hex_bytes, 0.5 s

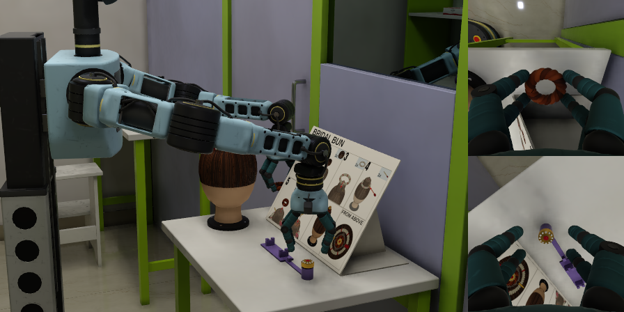R 167 574 1436, 0 100 0, -99 0 13, 58, tips 18 -37 131, 19 37 131, -19 37 131, -19 -38 131. L 138 587 1940, 1 100 0, 93 -1 37, 42, tips 19 29 130, 19 -29 131, -19 -30 131, -19 29 131. Base. Camera 665, 0 25 97, 100 0 0

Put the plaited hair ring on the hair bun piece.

8008008008008008007C08008008008008008008008008008008008007896E334A7F7802976C26800800800800800800800800800800800800800800800
